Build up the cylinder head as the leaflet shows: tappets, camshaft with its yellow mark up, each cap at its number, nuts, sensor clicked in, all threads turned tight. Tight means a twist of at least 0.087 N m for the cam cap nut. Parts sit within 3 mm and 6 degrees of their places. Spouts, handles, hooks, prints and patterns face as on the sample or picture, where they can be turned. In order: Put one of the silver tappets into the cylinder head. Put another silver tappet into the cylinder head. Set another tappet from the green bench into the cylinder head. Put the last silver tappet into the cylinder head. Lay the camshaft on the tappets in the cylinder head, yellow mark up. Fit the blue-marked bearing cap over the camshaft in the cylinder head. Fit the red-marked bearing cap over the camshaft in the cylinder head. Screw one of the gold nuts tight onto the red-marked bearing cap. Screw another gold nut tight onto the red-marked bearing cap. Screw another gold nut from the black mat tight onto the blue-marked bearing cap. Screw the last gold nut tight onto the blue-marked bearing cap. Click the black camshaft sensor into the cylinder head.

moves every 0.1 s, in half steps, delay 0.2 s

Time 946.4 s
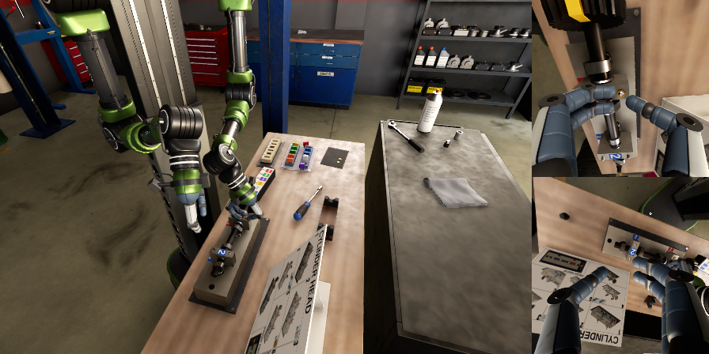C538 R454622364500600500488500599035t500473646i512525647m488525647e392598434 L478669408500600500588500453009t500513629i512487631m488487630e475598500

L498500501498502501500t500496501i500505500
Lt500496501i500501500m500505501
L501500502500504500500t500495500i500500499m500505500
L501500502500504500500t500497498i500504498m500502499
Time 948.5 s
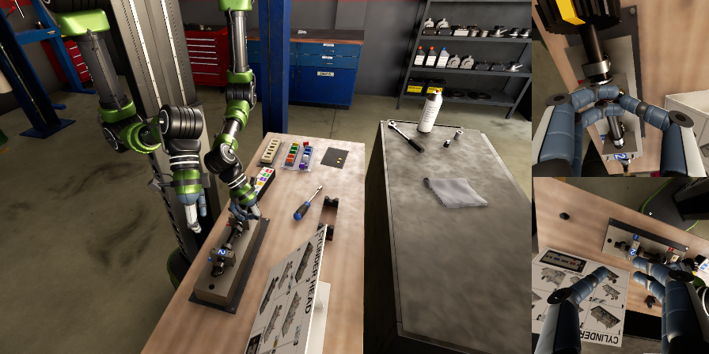C538 R454622364500600500488500599035t500473646i512525647m488525647e392598434 L478669408500600500584500446000t500508629i512490632m488499627e475598501

L499500503500504500500i500517490
L499500503500504500500t500485489m500505496
hold
Lt500483487i500519488m500507495
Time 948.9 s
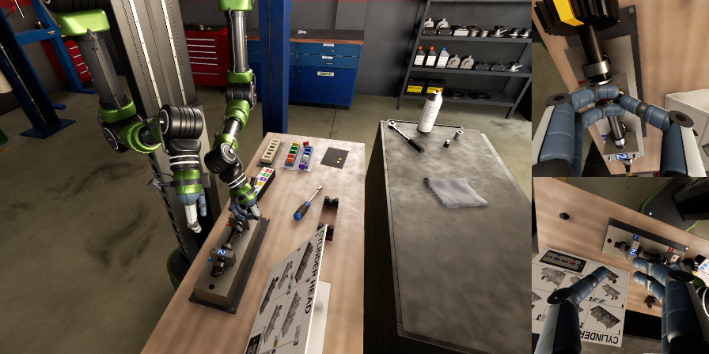C538 R454622364500600500488500599035t500473646i512525647m488525647e392598434 L478670408500600501583500445000t500507629i512490632m488500627e475598502

Lt500482485i500520487m500508494
hold
Lt500482486
hold
L499500503498502501500
L499500503498512501500
L497500503498524501500
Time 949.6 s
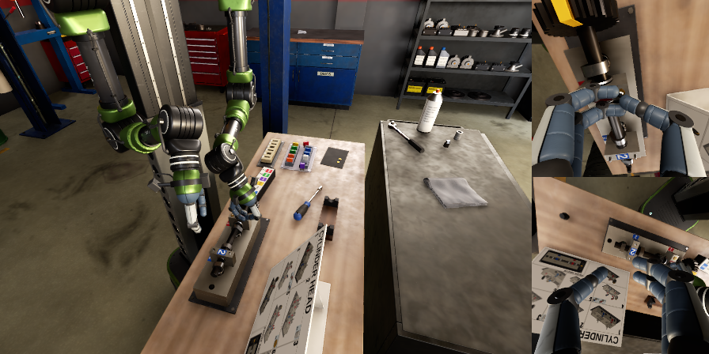C538 R454622364500600500488500599035t500473646i512525647m488525647e392598434 L478670408500600500583500444000t500507629i512490631m488501627e475598502

L497500503499532498500
L497500503499536498500
L498500505499538498500
L498500505500540500500
